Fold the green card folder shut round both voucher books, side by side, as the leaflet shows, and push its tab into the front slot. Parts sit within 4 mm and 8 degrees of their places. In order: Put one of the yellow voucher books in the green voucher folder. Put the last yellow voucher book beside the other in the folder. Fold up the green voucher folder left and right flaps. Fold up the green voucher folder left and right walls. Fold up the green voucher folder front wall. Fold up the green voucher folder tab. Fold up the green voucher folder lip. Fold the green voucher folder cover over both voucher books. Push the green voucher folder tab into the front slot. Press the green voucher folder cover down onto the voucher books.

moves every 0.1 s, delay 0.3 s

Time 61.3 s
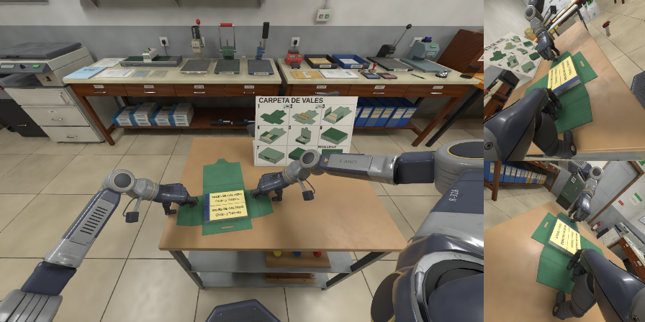C544 R523644345489599500401489503029t516516607i516577607m506543574r490540566l478539559e604556303 L448644334510599503405510469030t516484607i516422608m506456574r490460566l479461560e397610255

hold
hold
L501500500
R499500499t500499500 Lt499501500
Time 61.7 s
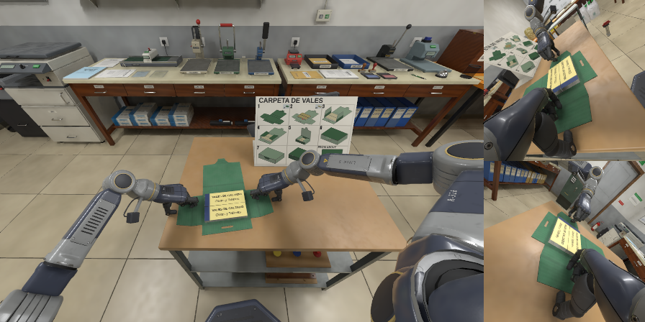C544 R523645345489599500401489503029t516516607i516577607m506543574r490540566l478539559e604557303 L448645334510599503405510469029t516484607i516422608m506456574r490460566l479461560e397610255

R497500499 L502501500
R495500499 L504501500
R495500499 L505501500
R496500499 L505500500
R496499498 L505499500
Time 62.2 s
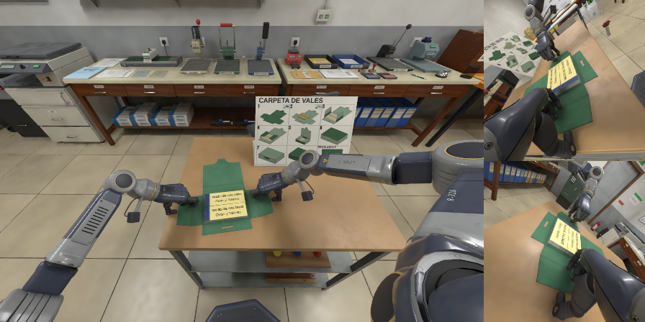C544 R522645345489599500401489503030t516516607i516577607m506543574r490540566l478539559e603557304 L448645334510599503405510469030t516484607i516422608m506456574r490460566l479461560e397610256

R496497498 L505498500t501499500
R496494498 L505495500
R496492498500500500500t500502499 L505493499
R496491498500500499500t500503499 L505491498500500501500t500497498
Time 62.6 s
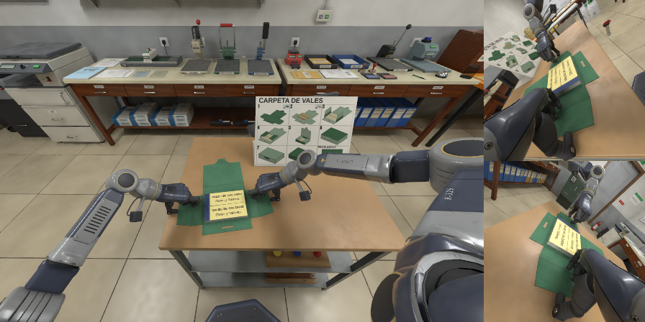C544 R521644345490599501401490503032t516514607i516577607m506543574r490540566l478539559e602556304 L449644335509600503405510469032t515486607i516422608m506456574r490460566l479461560e397610257

R495490498500500498500t500504498 L506490499t501496498
R494490498499500498500 L506490499499500502500t501495498
R493490498499500498500t500505498 L507491499499500503500
R493492497500500497500 L508493500499500503500t501495497
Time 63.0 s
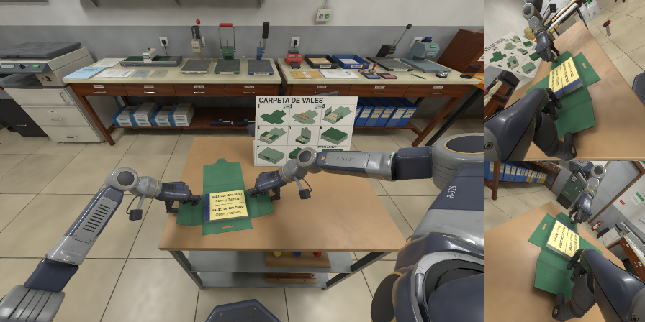C544 R521641345492600501400492503032t516514608i516577607m506543574r490540566l478539559e601552305 L450641335508600503405508469033t516487608i516422608m506456574r490460566l479461560e396609258

R493495497 L508495500
R495497498500500499500t500504498 L506497499500500501500
Rt500503498 Lt500497498
hold
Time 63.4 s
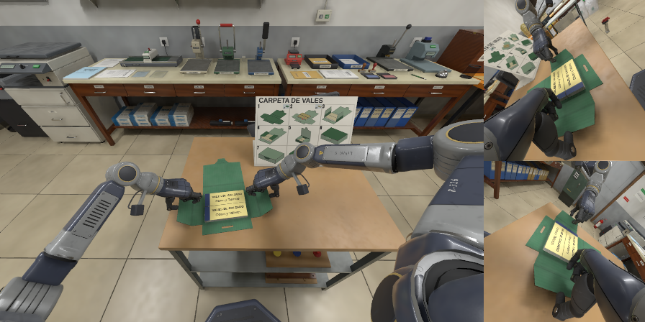C544 R520638345496600501400496503030t516516607i516577607m506543574r490540566l478539559e599547306 L451638335503600501405504468030t516484607i516422608m506456574r490460566l479461560e395606261

Rt500502499
L504502499t500499499
Rt500501499
R496500498 L505501499
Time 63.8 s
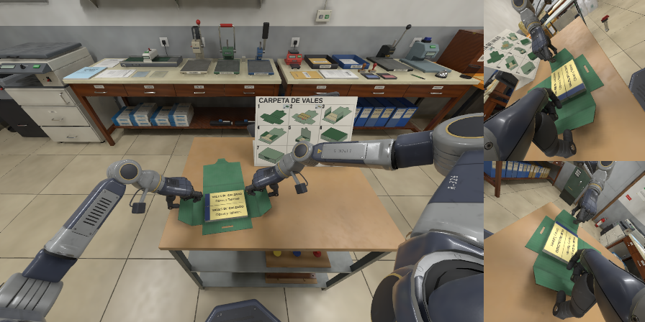C544 R519637345497600501400497503028t516517606i516577607m506543574r490540566l478539559e598546307 L451637335502600502405503468028t516482606i516422608m506456574r490460566l479461560e395606262

R494499498 L507499500t500500499
R492497498 L510497500
R490495498t500501499 L512496500t500500499
R488495497 L513496500
